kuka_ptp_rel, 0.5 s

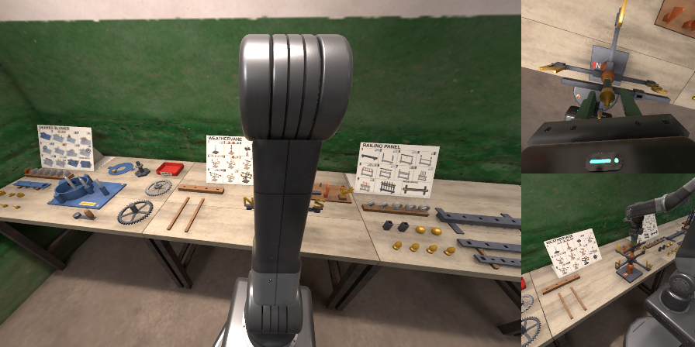R joints -6 14 97 0 69 166, 440 -24 289, -1 0 -100, 35 -94 0, 45. Torso joints 421. Base. Head 7 38. Camera -83 11 736, 79 10 -61, 12 -99 0

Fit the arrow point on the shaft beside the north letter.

PTP_REL {A1 0.17, A2 -1.00, A3 -2.66, A4 0.01, A5 3.40, A6 0.08}
